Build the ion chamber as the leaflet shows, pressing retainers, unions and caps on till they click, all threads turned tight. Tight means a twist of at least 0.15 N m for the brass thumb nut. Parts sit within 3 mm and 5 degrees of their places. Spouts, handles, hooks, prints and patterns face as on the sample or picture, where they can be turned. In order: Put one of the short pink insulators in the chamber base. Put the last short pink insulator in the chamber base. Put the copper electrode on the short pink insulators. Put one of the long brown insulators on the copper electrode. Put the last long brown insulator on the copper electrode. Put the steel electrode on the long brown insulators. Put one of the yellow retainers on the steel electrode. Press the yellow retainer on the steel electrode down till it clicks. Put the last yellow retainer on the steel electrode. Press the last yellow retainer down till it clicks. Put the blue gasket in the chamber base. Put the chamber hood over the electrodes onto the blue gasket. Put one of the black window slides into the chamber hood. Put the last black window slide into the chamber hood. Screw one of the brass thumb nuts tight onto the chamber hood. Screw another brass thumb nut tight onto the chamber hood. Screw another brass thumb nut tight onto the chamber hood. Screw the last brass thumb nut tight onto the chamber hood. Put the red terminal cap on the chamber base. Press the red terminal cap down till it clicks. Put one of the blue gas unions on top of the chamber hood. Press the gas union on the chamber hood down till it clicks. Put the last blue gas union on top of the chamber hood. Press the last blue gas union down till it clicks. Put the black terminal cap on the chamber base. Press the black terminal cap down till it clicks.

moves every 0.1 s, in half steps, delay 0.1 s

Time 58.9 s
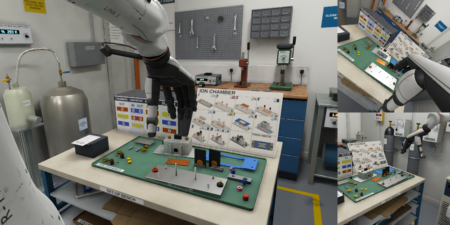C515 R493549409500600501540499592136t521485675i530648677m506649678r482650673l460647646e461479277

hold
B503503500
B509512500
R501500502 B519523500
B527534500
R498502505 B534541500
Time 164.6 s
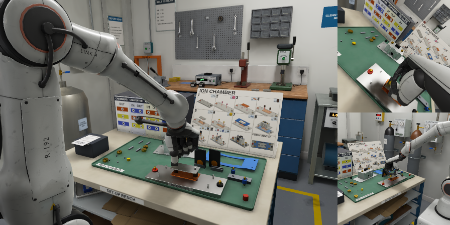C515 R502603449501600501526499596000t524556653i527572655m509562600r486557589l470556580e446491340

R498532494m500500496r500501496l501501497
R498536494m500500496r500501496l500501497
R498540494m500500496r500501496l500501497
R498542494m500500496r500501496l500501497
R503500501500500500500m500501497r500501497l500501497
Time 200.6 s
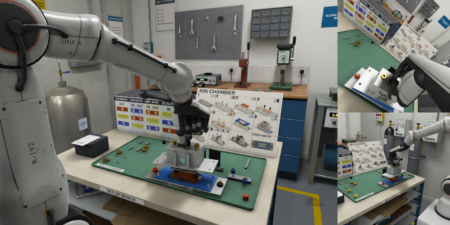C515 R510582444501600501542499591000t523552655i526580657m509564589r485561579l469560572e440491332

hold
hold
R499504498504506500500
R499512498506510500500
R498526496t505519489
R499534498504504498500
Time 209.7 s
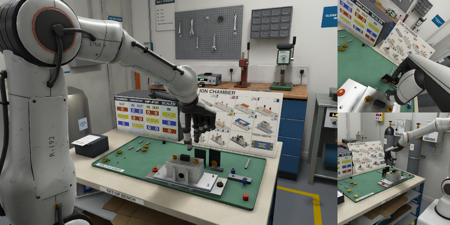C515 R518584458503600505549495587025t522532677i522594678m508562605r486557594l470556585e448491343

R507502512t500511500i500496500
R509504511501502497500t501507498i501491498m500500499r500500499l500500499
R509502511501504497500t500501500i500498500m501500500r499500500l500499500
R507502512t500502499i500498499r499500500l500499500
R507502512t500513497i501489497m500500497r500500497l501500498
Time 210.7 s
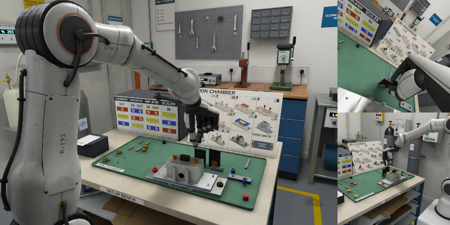C515 R523587465504600506552493585006t522547676i523585677m509562605r486557594l470555584e453493350

R507502512
R506504510502502499500
R509506511
R507504512502502499500
R506504508
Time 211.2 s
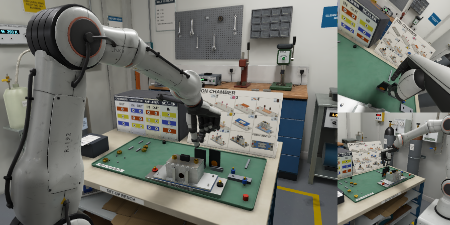C515 R525588469504600507553492584008t522545676i522587678m509562605r486557594l470555584e455494353

R504504505
R503504501
R502502499
R500500500500502500500
hold
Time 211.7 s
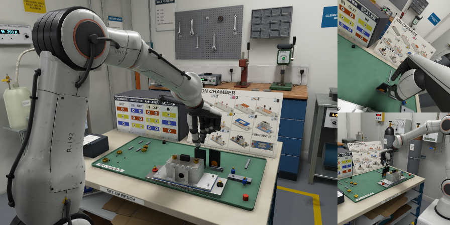C515 R526590471504600507554492584008t522545676i522587678m509562605r486557594l470555584e456494355

hold
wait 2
R499508498
R499518498
R498528496
R499532498
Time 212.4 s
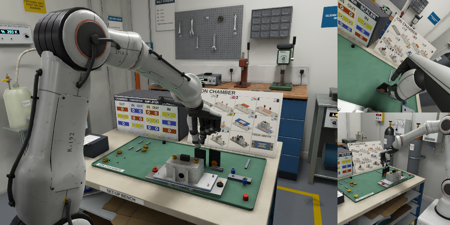C515 R526592471504600507554492584008t522545676i522587678m509562605r486557594l470555584e456495356

R499528498
R499520498
R499512498
R499506498
hold
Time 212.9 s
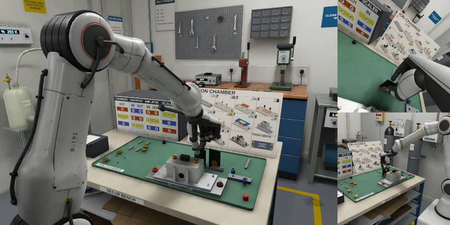C515 R526598471504600507554492584008t522545676i522587678m509562605r486557594l470555584e458495358

hold
Rt500503500i500499500
Rt500505500i500497500
hold
Rt500504500i500497500
Rt499504500i500497500
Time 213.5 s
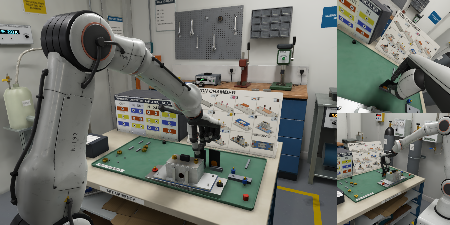C515 R526599471504600507554492584003t522549676i522585678m509562605r486557594l470555584e458495358

Ri500497500
Rt500504500i500497500
Rt500504500i500497500
Rt500504500i500496500
Rt500504500
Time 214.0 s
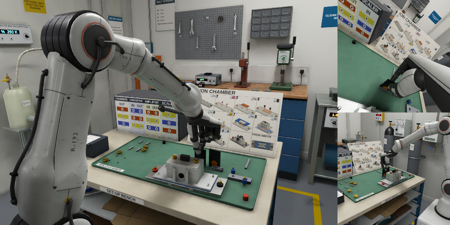C515 R526599471504600507554492584000t521555677i523581678m509562605r486557594l470555584e458495358

Rt500502499i500498499
Rt501506498i501494498m500500497r500501497l500501498
Rt501510496i502490496m500499495r500500496l501501496
Rr500500496
Rt501510497i502490497m500500495r500500496l501501496
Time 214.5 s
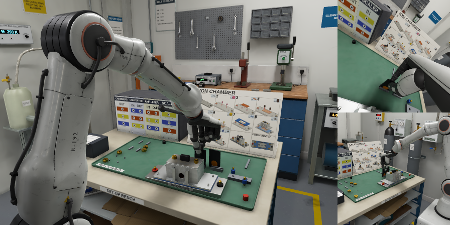C515 R526599471504600507554492584000t521557676i523579678m509562602r486557591l470556581e458495358

Rm500500495r500500496l501501497
Rr500501496l501501497
Rm500500496r500501496l500501497
Rm500500496r500501496l500501497
R499496498
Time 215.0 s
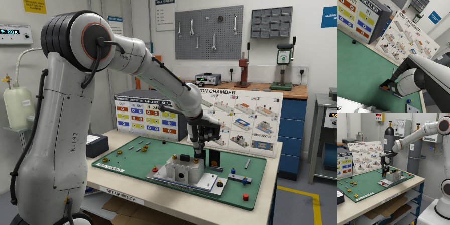C515 R526599471504600507554492584000t522557676i524579678m509562595r486558585l470558576e458495358

R498486496m500500496r499501496l500501497
R498470494
R492452486502498499500m500501497r499502498l500501498
R482440473
R468432455500496500500m500502499r500502499l500500499
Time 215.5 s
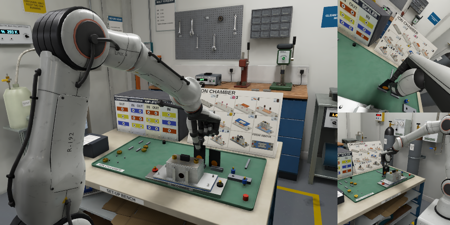C515 R525592469505600508554491584000t522556676i524579678m509563590r486559580l469559573e456494355

R458434441498494501500
R458446441498494501500
R465460452498496501500
R475476465
R481486475498498501500
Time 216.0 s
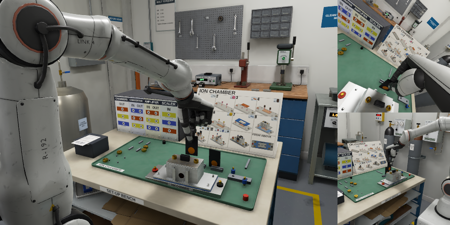C515 R515578456505600508551490586000t522556676i524579678m509564589r486561580l469559572e445491338

R489496485
R495498493498498501500
R499500498
hold
hold
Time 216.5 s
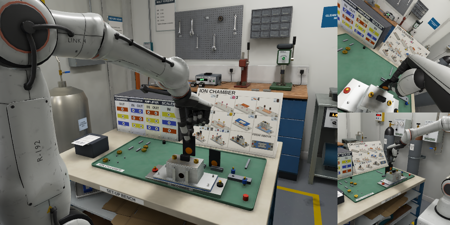C515 R513577453505600507550491586000t522557676i524579678m509564589r486561580l469559572e442491335

hold
R501502497
R502506499499500503500
R502510499
R502510499
R499510498
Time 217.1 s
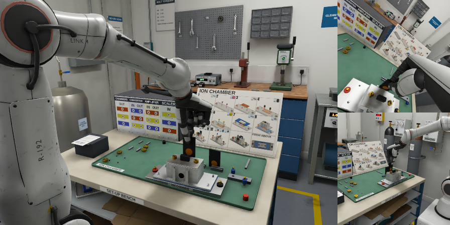C515 R514578453504600506550493586000t522557676i524579678m509564589r486561580l469559572e443491336

R499510498
R499510498
R499508498
R499508498
R499508498
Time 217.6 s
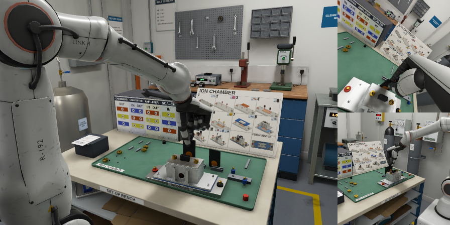C515 R514581453504600507550493586000t522557676i524579678m509564589r486561580l469559572e443491336

R499508498
R499506498
hold
hold
hold
